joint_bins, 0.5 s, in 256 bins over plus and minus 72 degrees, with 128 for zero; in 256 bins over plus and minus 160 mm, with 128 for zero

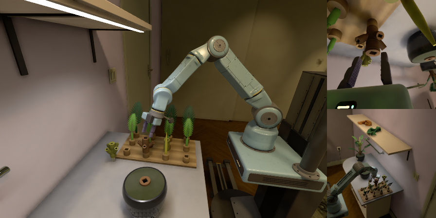R joints 11 40 34 102 -25 30 -32, 611 159 926, 24 29 -93, -77 64 1, 45. Torso joints 500. Base. Camera 470 763 1313, 13 -91 -38, -99 -15 3

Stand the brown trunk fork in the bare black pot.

124 134 124 125 127 124 130 159 128 128 128 128
